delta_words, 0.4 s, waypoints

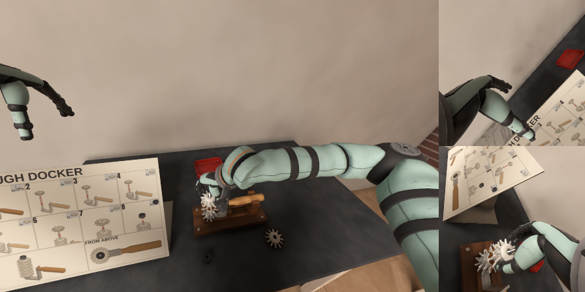R -22 390 280, -1 100 -1, -76 0 65, 48, tips 13 10 104, 20 70 105, 6 70 105. L -328 135 260, 0 100 0, 14 0 -99, 81, tips 13 10 103, 18 -89 104, 3 -90 105. Base. Camera 531, 2 58 82, 100 -3 0

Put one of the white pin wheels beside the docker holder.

R right 0 close 31t500515499i500489500m500489499 L right 0 B500500500
